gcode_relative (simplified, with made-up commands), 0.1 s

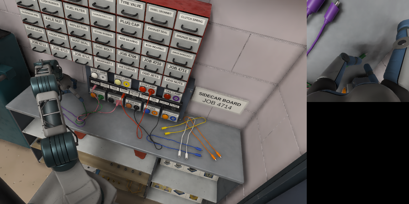R 622 458 734, 33 -5 -94, 89 -31 33, 18, tips 0 3 150, 124 0 137, 0 40 157, -124 0 137. Base. Camera -147 -232 1644, 70 12 -70, 30 -94 14

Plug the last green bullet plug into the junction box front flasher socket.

G91 G1 X1.9 Y0.5 Z-2.0 A-0.5 B0.0 C-0.4 S18.8
